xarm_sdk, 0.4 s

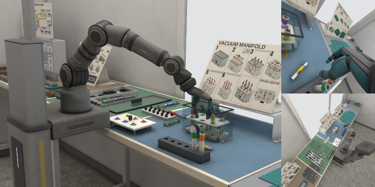R 294 -529 146, 1 -2 -100, 56 -83 2, 16, tips 13 19 104, 13 59 105, 6 36 62. Base. Camera -734 -1439 553, 61 76 -23, 78 -63 0
arm.set_servo_cartesian([294.5, -528.7, 146.1, 178.9, 0.1, 34.1])
arm.set_gripper_position(168)
arm.move_thumb(12.9, 19.3, 104.3)
arm.move_index(12.9, 59.2, 105.1)
arm.move_middle(5.6, 36.5, 62.2)
base.move(0.0, 0.0, 0.0)

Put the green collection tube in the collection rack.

arm.set_servo_cartesian([238.7, -547.4, 137.8, 179.7, 0.0, 37.5])
arm.set_gripper_position(171)
arm.move_thumb(13.0, 19.1, 104.3)
arm.move_index(12.8, 59.3, 105.0)
arm.move_middle(5.5, 36.6, 61.8)
base.move(0.0, -0.1, 0.0)
